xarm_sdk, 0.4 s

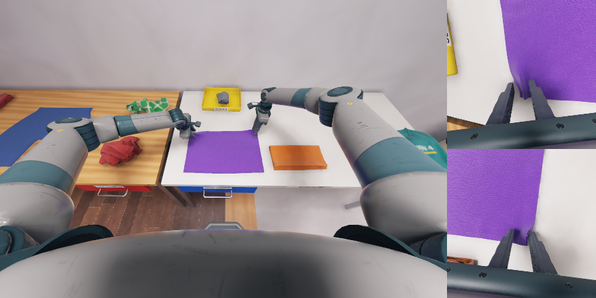R 730 -196 833, -5 12 -99, 100 0 -6, 32. L 707 187 837, 39 -10 -91, -92 -4 -39, 32. Base. Head 0 57. Camera 127 0 1567, 54 0 -84, 0 -100 0
right.set_servo_cartesian([730.1, -196.1, 832.7, -176.8, -6.9, 89.6])
right.set_gripper_position(212)
left.set_servo_cartesian([707.2, 187.1, 836.7, -156.8, -6.1, -90.4])
left.set_gripper_position(211)
base.move(0.0, 0.0, 0.0)
head.move(0.0, 57.3)

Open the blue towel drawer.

right.set_servo_cartesian([739.3, -196.0, 833.5, -181.8, -6.9, 89.7])
left.set_servo_cartesian([710.5, 187.2, 836.6, -157.8, -6.1, -90.3])
base.move(-0.2, -0.1, 0.0)
head.move(0.0, 57.2)
